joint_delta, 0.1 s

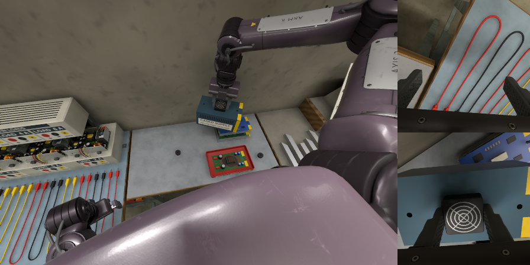R joints 120 50 -131 101 -69 15 -4, 486 -291 268, 0 0 -100, -62 -79 0, 50. L joints -40 11 2 137 11 -92 5, 278 289 132, 10 15 -98, -18 97 13, 110. Torso joints 870. Base. Camera 118 -28 746, 49 -21 -85, -39 -92 0

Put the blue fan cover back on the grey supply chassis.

R552560460496477504342489 L500500500499500501501500 B500500500
